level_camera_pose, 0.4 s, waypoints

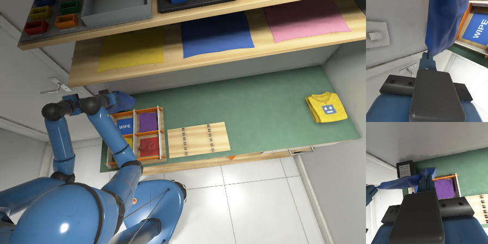R -444 719 462, -7 75 66, 99 0 10, 3. L -604 719 446, -6 74 67, 7 67 -74, 2. Base. Camera 1044, -10 92 38, 99 11 0
R389680366493575566599500510003 L349680361494574567507567426002 B500500500

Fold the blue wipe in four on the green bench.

R390680366493575566599500510006 L349680361494574567507567426000 B500468500
